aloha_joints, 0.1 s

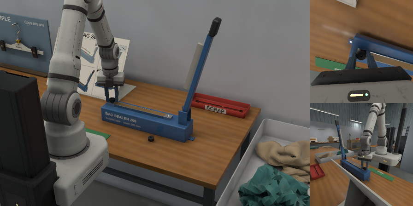R joints -8 27 126 0 28 166, 471 59 898, -1 0 -100, 36 -93 -1, 28. Torso joints 521. Base. Camera -928 -828 1803, 78 38 -49, 43 -90 -1
[-0.140, 0.464, 2.198, 0.008, 0.490, 2.903, 0.26, 0.521, 0.000, 0.000, 0.000]

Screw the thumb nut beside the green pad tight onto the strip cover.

[-0.142, 0.462, 2.195, 0.000, 0.498, 2.606, 0.37, 0.521, 0.000, 0.000, 0.000]
